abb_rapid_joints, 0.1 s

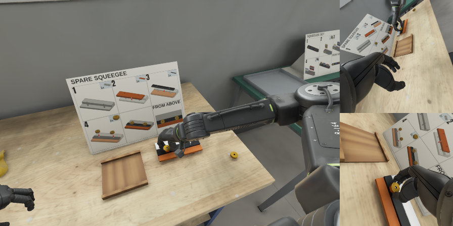R joints 89 56 -113 125 45 -44 53, 453 -135 915, 0 0 -100, 82 57 0, 16, tips 4 27 103, 21 55 105, 5 57 105, -8 35 48, -18 34 43. L joints 119 100 -121 138 96 -57 -19, 342 271 1011, 0 0 -100, -57 82 0, 34, tips 12 -16 104, 20 -62 105, 5 -62 105, -8 -34 56, -18 -33 50. Torso joints 747. Base. Head -20 43. Camera 130 -27 1423, 69 -25 -68, -34 -94 0
T_ROB_R: MoveAbsJ [88.9,56.4,-112.6,124.7,44.9,-44.0,53.3], vmax, fine, tool0;
T_ROB_R: g_MoveTo 16.1;
T_ROB_R: Set_thumb [4.1,27.3,102.6];
T_ROB_R: Set_index [21.2,54.6,104.6];
T_ROB_R: Set_middle [5.2,57.3,105.3];
T_ROB_R: Set_ring [-7.9,35.1,47.7];
T_ROB_R: Set_little [-17.9,34.5,43.1];
T_ROB_L: MoveAbsJ [119.0,100.3,-120.9,138.0,96.3,-56.7,-19.4], vmax, fine, tool0;
T_ROB_L: g_MoveTo 33.6;
T_ROB_L: Set_thumb [12.4,-16.2,104.3];
T_ROB_L: Set_index [20.0,-62.4,105.4];
T_ROB_L: Set_middle [5.4,-62.3,105.1];
T_ROB_L: Set_ring [-8.2,-34.0,55.5];
T_ROB_L: Set_little [-17.7,-33.2,49.9];
Set_torso [747.3];
Set_base [0.0,0.0,0.0];
Set_head [-20.2,43.0];

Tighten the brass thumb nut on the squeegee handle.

T_ROB_R: MoveAbsJ [85.0,55.1,-109.1,126.8,37.6,-54.1,68.1], vmax, fine, tool0;
T_ROB_R: g_MoveTo 1.1;
T_ROB_R: Set_thumb [20.4,54.5,90.8];
T_ROB_R: Set_index [17.7,39.4,99.1];
T_ROB_R: Set_middle [4.4,40.3,98.2];
T_ROB_R: Set_ring [-8.9,35.6,47.1];
T_ROB_R: Set_little [-17.5,34.2,43.2];
T_ROB_L: MoveAbsJ [119.0,100.2,-120.9,138.0,96.3,-56.7,-19.3], vmax, fine, tool0;
T_ROB_L: Set_thumb [12.5,-16.2,104.4];
T_ROB_L: Set_index [20.0,-61.7,105.4];
T_ROB_L: Set_middle [5.5,-62.4,105.2];
T_ROB_L: Set_ring [-8.2,-33.6,55.2];
T_ROB_L: Set_little [-18.3,-33.3,49.1];
Set_base [-0.1,0.0,0.0];
